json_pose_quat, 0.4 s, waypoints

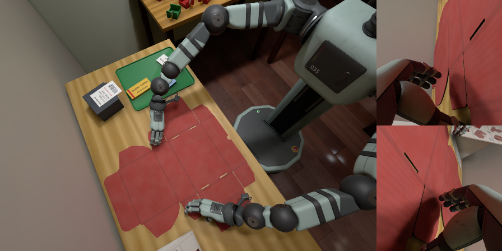R 696 -245 15, 40 -4 -91, 42 90 15, 81, tips 9 -10 103, 18 89 104, 3 90 105, -11 90 102. L 728 104 23, 55 -3 -84, -41 86 -30, 72, tips 9 2 105, 18 -83 105, 3 -83 105, -11 -84 102. Base. Camera 731 77 759, -20 -33 -92, -82 57 -3
{"right": {"position": [0.696, -0.245, 0.015], "rotation": [0.206, 0.227, 0.952, 0.029], "gripper": 0.081, "thumb": [0.009, -0.010, 0.103], "index": [0.018, 0.089, 0.104], "middle": [0.003, 0.090, 0.105], "ring": [-0.011, 0.090, 0.102]}, "left": {"position": [0.728, 0.104, 0.023], "rotation": [0.272, -0.249, 0.925, -0.088], "gripper": 0.072, "thumb": [0.009, 0.002, 0.105], "index": [0.018, -0.083, 0.105], "middle": [0.003, -0.083, 0.105], "ring": [-0.011, -0.084, 0.102]}, "base": [0.000, 0.000, 0.000]}

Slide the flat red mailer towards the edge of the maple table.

{"right": {"position": [0.659, -0.236, 0.013], "rotation": [0.203, 0.227, 0.952, 0.033], "thumb": [0.016, -0.009, 0.104], "index": [0.019, 0.089, 0.104]}, "left": {"position": [0.691, 0.113, 0.019], "rotation": [0.269, -0.251, 0.926, -0.091], "gripper": 0.076, "thumb": [0.019, 0.005, 0.104], "middle": [0.003, -0.083, 0.106]}}
